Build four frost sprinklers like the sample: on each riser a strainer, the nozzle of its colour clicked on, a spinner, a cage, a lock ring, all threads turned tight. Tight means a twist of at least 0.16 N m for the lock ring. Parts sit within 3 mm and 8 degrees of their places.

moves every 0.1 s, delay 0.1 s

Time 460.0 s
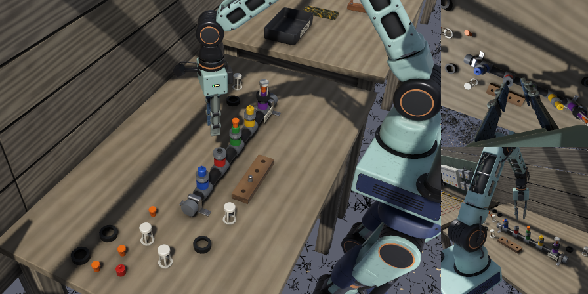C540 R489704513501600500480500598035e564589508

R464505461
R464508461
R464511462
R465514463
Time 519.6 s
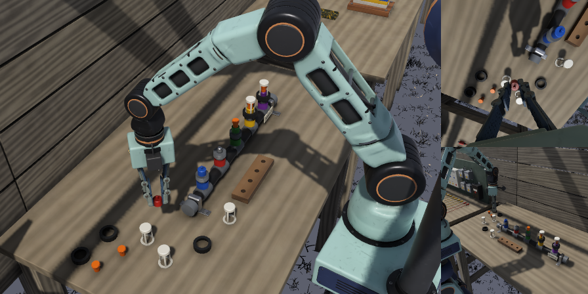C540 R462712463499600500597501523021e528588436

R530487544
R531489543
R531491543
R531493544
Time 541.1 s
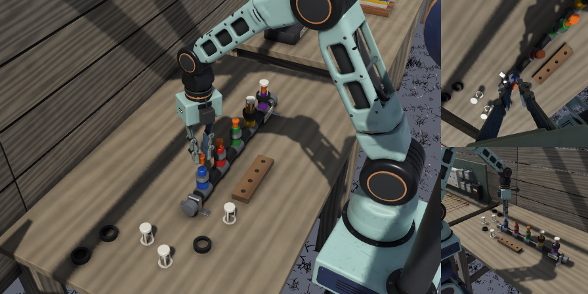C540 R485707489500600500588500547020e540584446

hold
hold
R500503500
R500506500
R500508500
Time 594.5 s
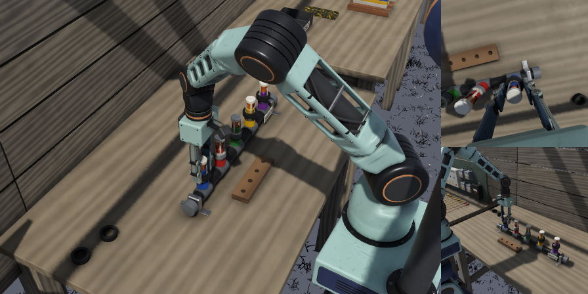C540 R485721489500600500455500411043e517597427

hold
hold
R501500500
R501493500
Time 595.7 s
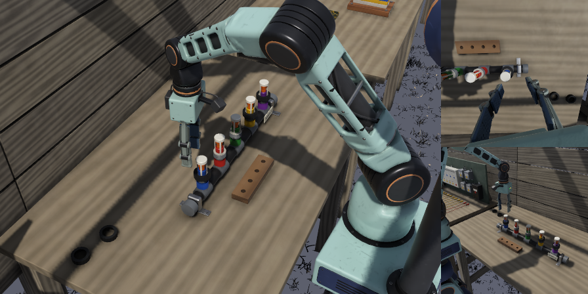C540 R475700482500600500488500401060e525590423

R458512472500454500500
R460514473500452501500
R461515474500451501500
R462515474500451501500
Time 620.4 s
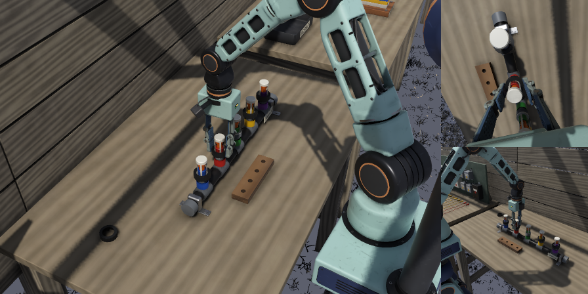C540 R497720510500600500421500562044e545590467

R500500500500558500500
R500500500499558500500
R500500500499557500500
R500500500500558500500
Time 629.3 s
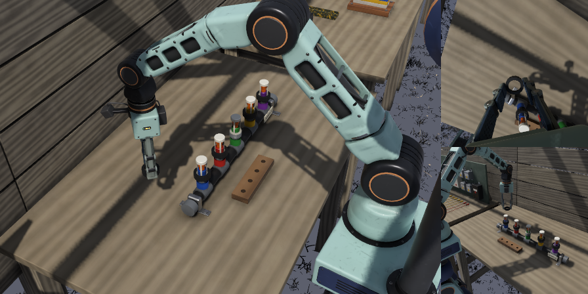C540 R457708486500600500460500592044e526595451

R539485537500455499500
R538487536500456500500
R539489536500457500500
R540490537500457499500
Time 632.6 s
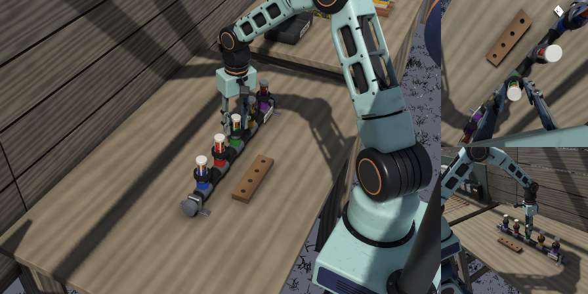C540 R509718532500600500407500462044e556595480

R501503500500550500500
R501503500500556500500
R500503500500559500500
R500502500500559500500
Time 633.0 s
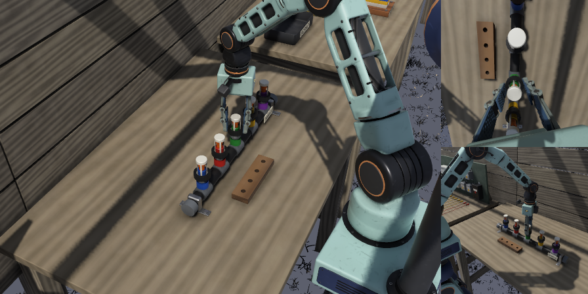C540 R509718532500600500408500540044e550594476

R501502500499559500500
R501502500499558500500
R500502500500559500500
R500502500500560499500e481502489
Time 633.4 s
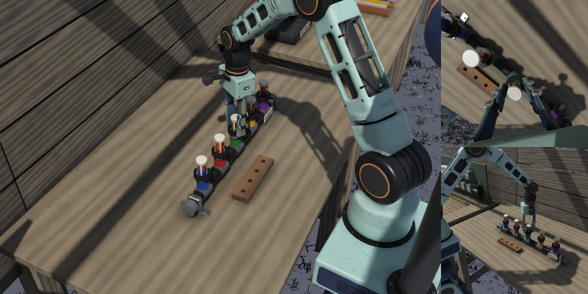C540 R509718532499600500473500596044e544594472

R500502500499558499500
R500502500499559500500
R500502500500558500500
R500502500500558500500
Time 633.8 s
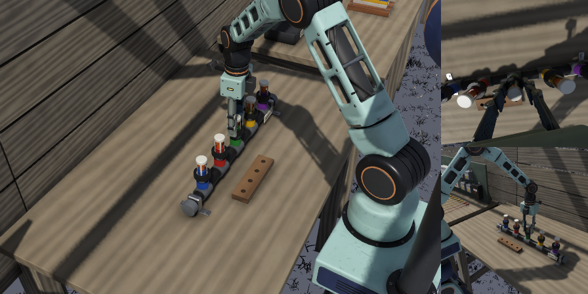C540 R509718532500600500557500582044e537595468

R500502500499559500500
R501502500499560500500e481507489
R501502500500559500500
R500502500500559500500
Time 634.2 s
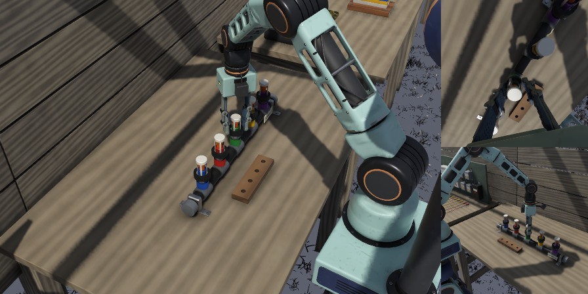C540 R509718532500600500600500508044e530598463

R500502500500559500500
R501502500500559500500
R501502500500558500500
R501502500500558500500
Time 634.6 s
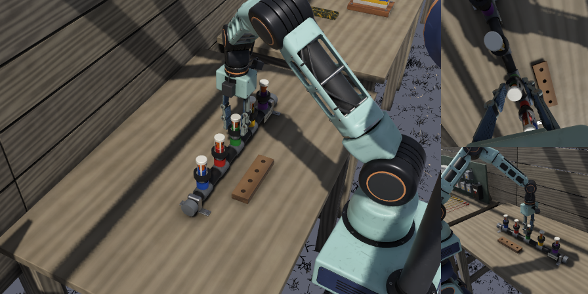C540 R509718532500600500570500428044e523601460

R501502500500558500500
R501502500500559500500e480514489
R501502500500559500500
R500502500500558499500
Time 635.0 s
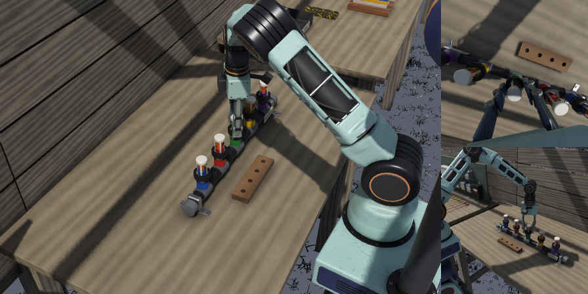C540 R509718532499600500489500401044e516606455

R501502500499559499500
R501502500499558500500
R501502500500559500500
R501502500500556500500
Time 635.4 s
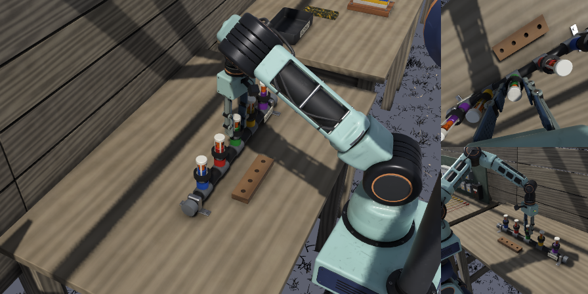C540 R509719532500600500416500445044e510612452

R501502500499545500500e487516495
R501502500499531500500
R501502500500517500500
hold
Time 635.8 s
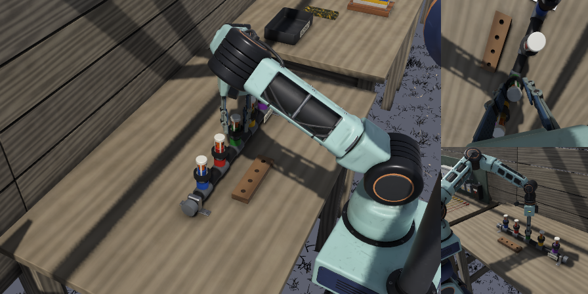C540 R509719532500600500400500491044e506616450

hold
R500500500
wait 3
R500500500500500500510
R500500500500500500509
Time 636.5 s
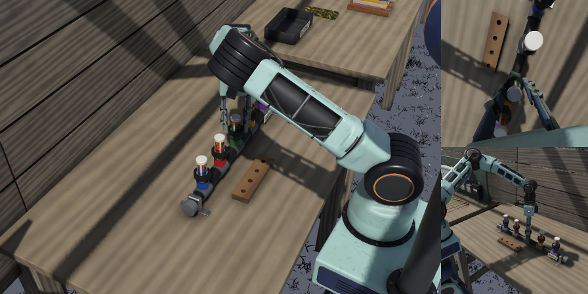C540 R509719532500600500400500492044e506616450

hold
hold
R500500500500499500500
R500501500500486500500
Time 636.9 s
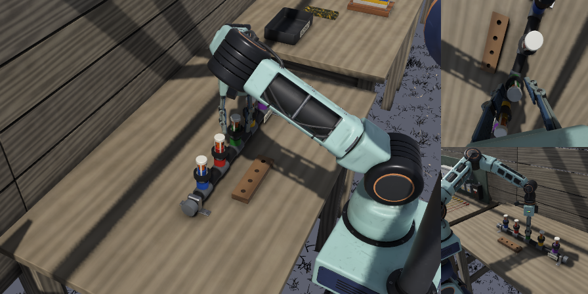C540 R509719532500600500400500491053e506616450

R500502500500468500500
R501501500500455500500
R500500500500446500500
R500500500500443500500
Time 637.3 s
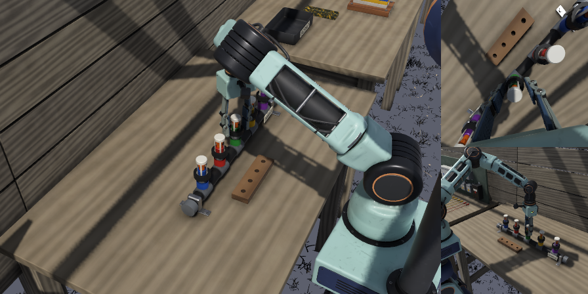C540 R509719532500600500424500434053e510611453

R500500500500442500500e512488507
R500500500500443500500
R500500500500443500500
R500499500501443500500
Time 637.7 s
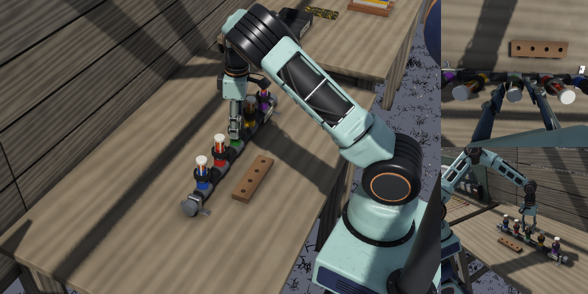C540 R509719532500600500502500400053e516606456

R500499500501442500500
R500500500500442500500
R500500500499444500500
R500500500500443500500
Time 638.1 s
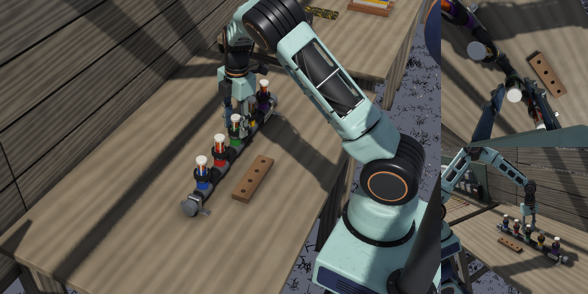C540 R509719532500600500578500438053e524601460

R500500500500443500500
R500500500500443500500e513494508
R500499500500442500500
R500500500500442500500
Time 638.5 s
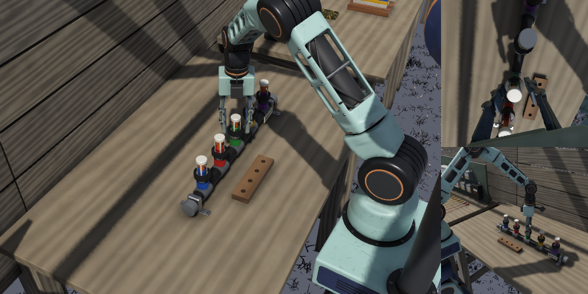C540 R509719532500600500598500519053e530597464

R500500500500442500500
R500500500500443500500
R500500500500442500500
R500500500500443500500
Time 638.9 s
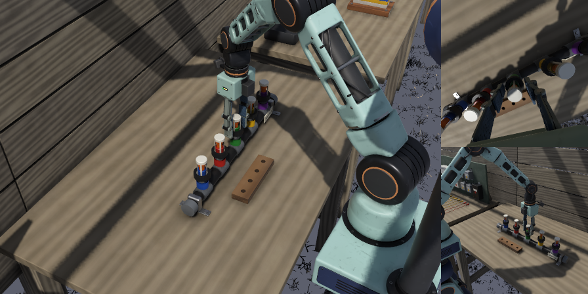C540 R509719532500600500547500588053e538595469

R500500500500443500500
R501500500500444500500
R500500500500443500500
R500500500500443500500e511499508
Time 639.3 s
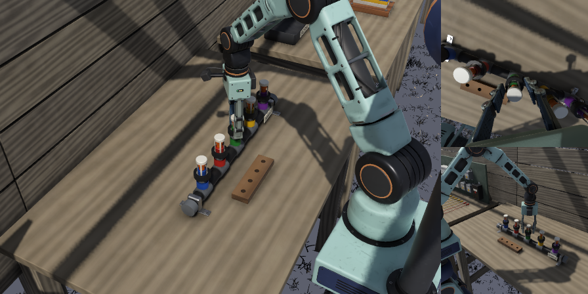C540 R509719532500600500463500593053e544595473

R500500500500444500500
R500500500500444500500
R500500500500442500500
R500500500500443500500
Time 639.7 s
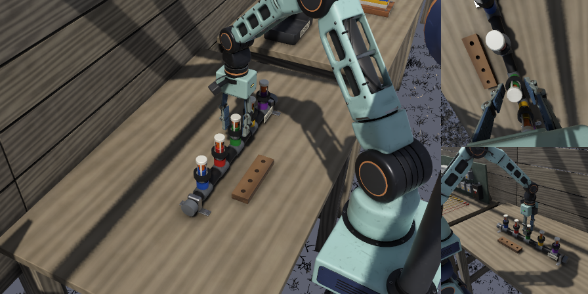C540 R509719532500600500405500531053e550595477

R500500500500444500500
R501500500500448500500
R501500500500455500487
R500500500500471500500e513504509
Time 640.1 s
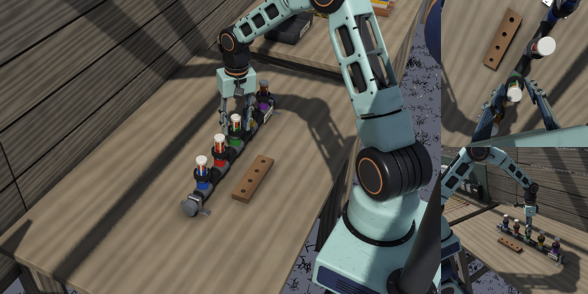C540 R509719532500600500410501455052e556595481

R499500500500489500500
hold
R500500500500501500500
R501500500500515500495
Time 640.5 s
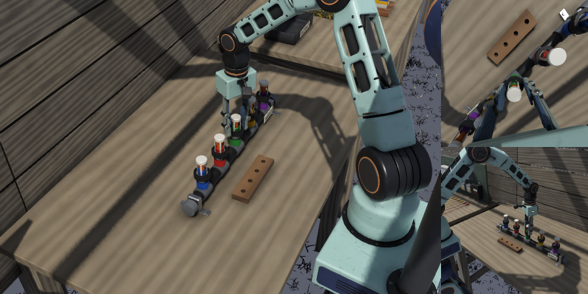C540 R509719532500600500415500447044e558596482

R501500500500533500500
R501501500500547500500
R501501500500555500500
R501501500500559500500
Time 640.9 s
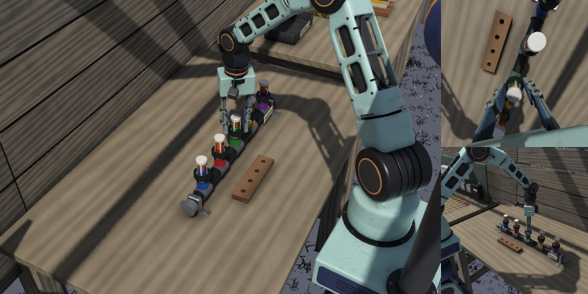C540 R509719532500600500400500509044e554595479

R501501500500559500500
R501501500500558500500
R501501500500558500500
R501501500500558500500
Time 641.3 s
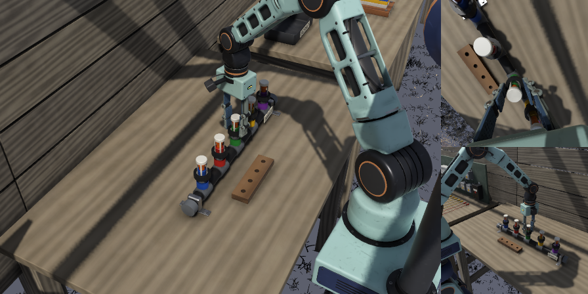C540 R509719532500600500444500583044e547595475

R501501500500558500500
R501501500500559500500
R501501500500558500500
R501501500500557500500e482503488
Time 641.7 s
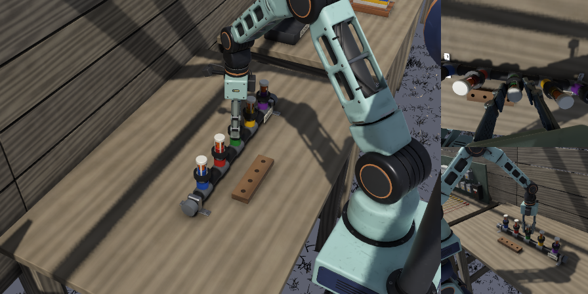C540 R509719532499600500529500596044e542595471

R501501500500559499500
R501501500499559499500
R501501500499559500500
R501501500500558500500
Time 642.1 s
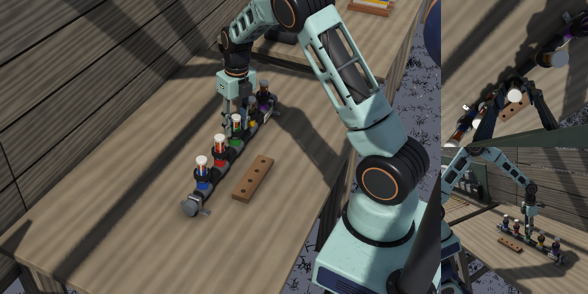C540 R509719532500600500593500538044e534596466

R501501500500558500500
R501501500500558500500
R501501500500559500500
R501501500500558500500
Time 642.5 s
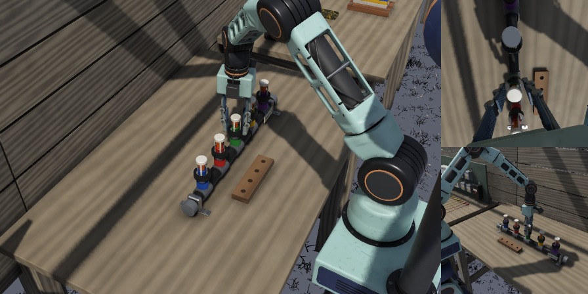C540 R509719532500600500588500452044e527599462

R501501500500558500500
R500501500500559500500
R500501500500558500500e480512488
R500501500500558500500
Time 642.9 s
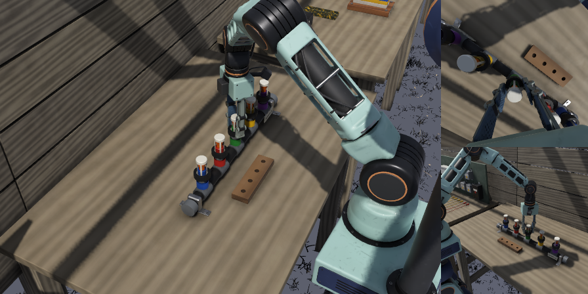C540 R509719532499600500518500402044e520603458

R500501500500559499500
R500501500500559499500
R501501500500558500500
R501501500500559500500
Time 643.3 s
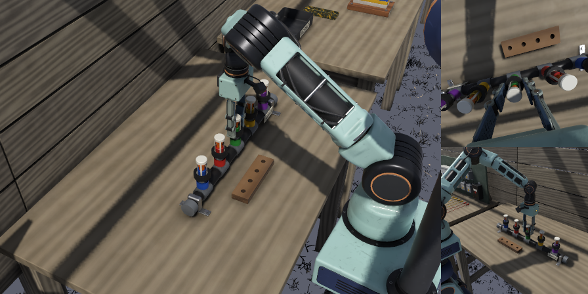C540 R509719532500600501434500425044e513609454

R501501500499557500500
R500501500499547500500
R501501500500534500500e490512496
R501501500500519500500
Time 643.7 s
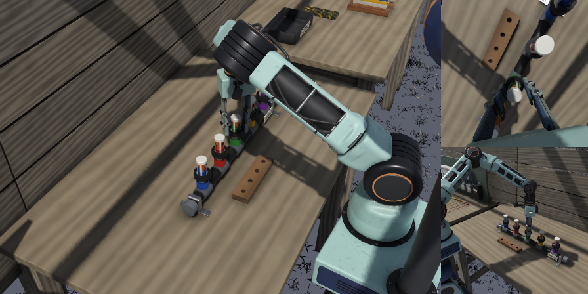C540 R509719532500600500401500485044e507614451

R501500500500507500500
hold
hold
R501500500500500500510
